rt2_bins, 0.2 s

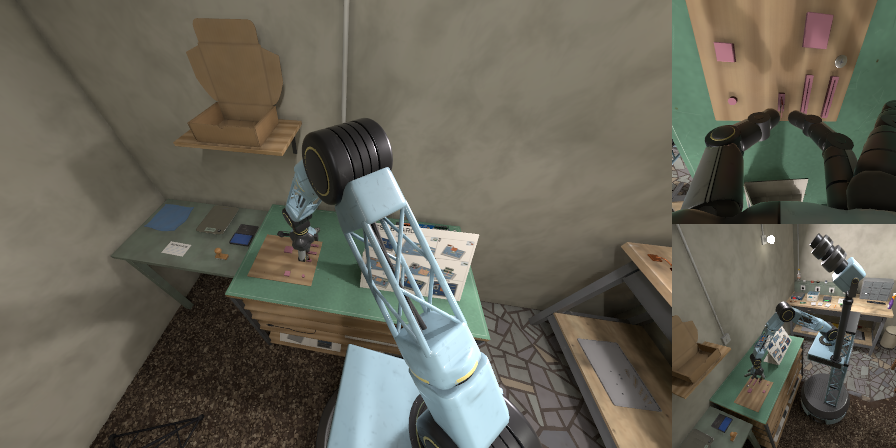R 549 505 898, 9 1 -100, 99 11 10, 11, tips 0 -18 176, 30 125 157, 0 16 178, -30 125 157. Base. Head 15 48. Camera 16 224 1741, 65 17 -74, 26 -97 0

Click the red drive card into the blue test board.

0 128 128 127 128 127 127 237 128 128 128 128 128 128 128 128 128 128 128 128 128 128 128 128 128
